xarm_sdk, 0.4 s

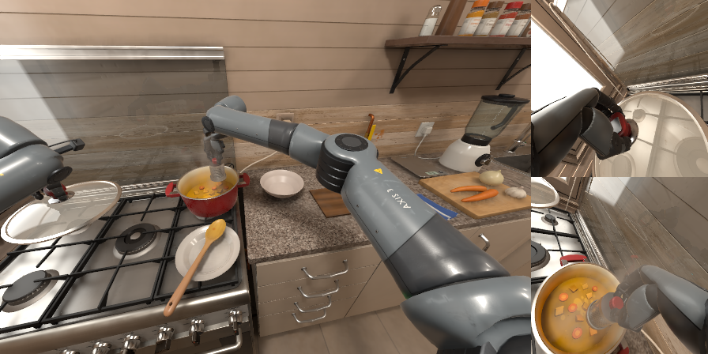R 763 3 197, 0 -1 -100, 85 53 0, 15, tips 17 32 123, 25 66 124, 6 61 124, -14 43 57. L 647 427 216, 9 9 -99, -71 -69 -12, 28, tips 17 -22 123, 26 -70 125, 6 -64 124, -14 -62 121. Base. Head -15 34. Camera 137 -23 520, 80 -22 -56, -26 -97 0
right.set_servo_cartesian([763.4, 2.7, 196.7, 180.0, 0.4, 122.2])
right.set_gripper_position(136)
right.move_thumb(17.2, 31.7, 122.6)
right.move_index(25.3, 66.4, 123.8)
right.move_middle(5.6, 60.8, 124.2)
right.move_ring(-13.6, 43.0, 56.5)
left.set_servo_cartesian([646.6, 427.3, 216.3, -172.9, 0.2, -45.9])
left.set_gripper_position(249)
left.move_thumb(17.3, -22.5, 122.8)
left.move_index(25.6, -70.3, 124.7)
left.move_middle(5.6, -64.0, 123.8)
left.move_ring(-13.9, -61.7, 121.0)
base.move(0.0, 0.0, 0.0)
head.move(-15.1, 34.1)

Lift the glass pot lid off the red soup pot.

right.set_servo_cartesian([762.6, 2.5, 192.0, 179.9, 0.4, 122.2])
right.set_gripper_position(2)
right.move_thumb(20.6, 54.6, 113.6)
right.move_index(24.3, 51.5, 119.2)
right.move_middle(5.6, 51.7, 120.5)
right.move_ring(-13.5, 43.1, 56.5)
left.set_servo_cartesian([645.8, 427.1, 218.6, -172.9, 0.2, -46.0])
left.set_gripper_position(121)
left.move_thumb(20.0, -47.9, 115.9)
left.move_index(23.7, -51.8, 119.8)
left.move_middle(5.6, -55.0, 120.0)
left.move_ring(-14.1, -61.6, 121.1)
head.move(-15.0, 34.1)
